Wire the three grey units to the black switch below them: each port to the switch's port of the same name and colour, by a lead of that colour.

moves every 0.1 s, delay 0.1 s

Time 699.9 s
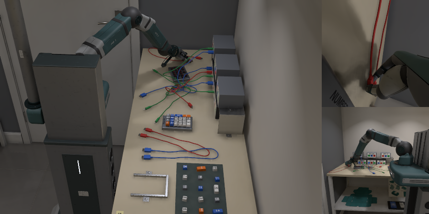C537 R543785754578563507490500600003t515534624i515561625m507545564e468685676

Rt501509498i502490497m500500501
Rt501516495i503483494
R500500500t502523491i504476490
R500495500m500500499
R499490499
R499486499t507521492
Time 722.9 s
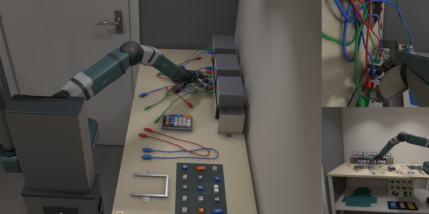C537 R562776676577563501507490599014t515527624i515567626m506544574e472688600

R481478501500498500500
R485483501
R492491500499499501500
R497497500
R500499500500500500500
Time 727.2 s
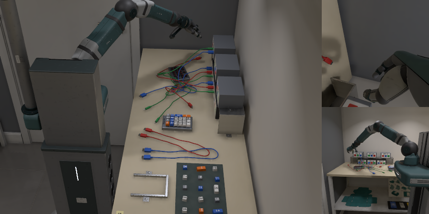C537 R555741749575566505498495600020t515523624i515571626m506544574e464668658

hold
hold
hold
hold
R500507503
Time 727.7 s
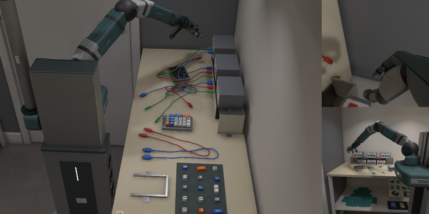C537 R554741748575566505498495600020t515523624i515571626m506544574e464668658

R500516507499499500500
R500527512498499501500
R500534515498498501500
R499542518498498501500
R499546520498498501500
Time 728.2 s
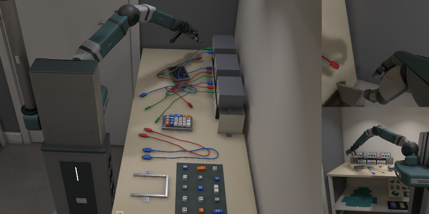C537 R555753753574567505496497600020t515523624i515571626m506544574e466676662

R499545518498498501500
R499539514498498500500
R499531508
R499523503
R500512501
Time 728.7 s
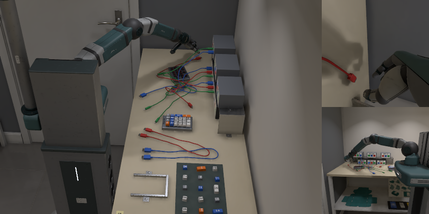C537 R555773760573568505493500600020t515523624i515571626m506544574e469695668

hold
hold
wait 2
R500509500
R501517500
R501521500
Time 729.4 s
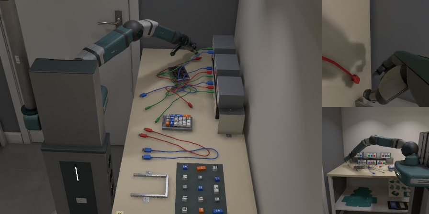C537 R555776760573568505493500600020t515523624i515571626m506544574e470698669

R501517500
R500515500
R500513500
R500509500
hold
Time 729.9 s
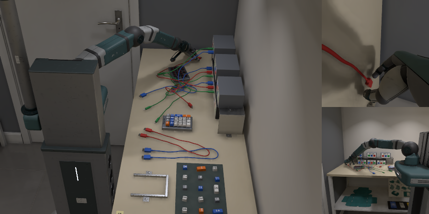C537 R555785760573568505493500600020t515523624i515571626m506544574e471706669

hold
hold
R501500495500501500500
R502500489
R502500486500502500500
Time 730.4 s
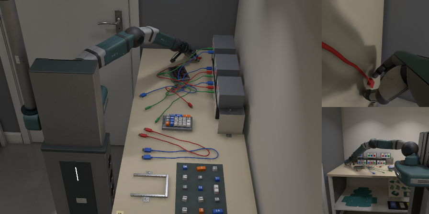C537 R555785760573568505493500600020t515523624i515572626m506544574e471706669

R502499488t501499500
R501500493i500500499
R501500497
hold
hold
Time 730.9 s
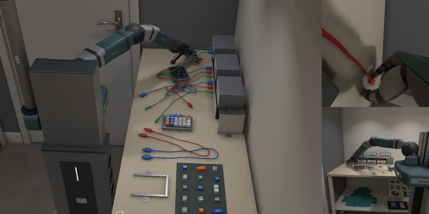C537 R556785755574568504495500600020t515522624i515572625m506544574e472701668

R502500506
R504500510i500500501
R504500509
hold
R500500501500500500500
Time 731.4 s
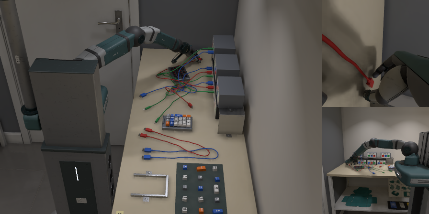C537 R557785758573568504495500600021t515522624i515572626m506544574e472705668

R499500500t500501500
hold
hold
Rt500505500i500493499
R500501500500500501500
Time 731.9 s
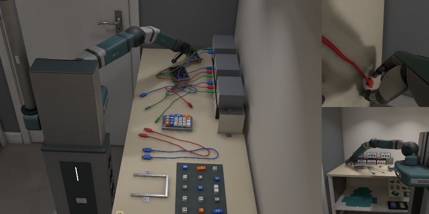C537 R557785758573568504495500600020t515522624i515572626m506544574e472705668

R501500500500502504500i500494500
R501499501500504507500t500504500i500496500
R501499501500505509500i500496500
R501500501500505508500t501504500i501495500
R500501499500499499500t501504500i501495500
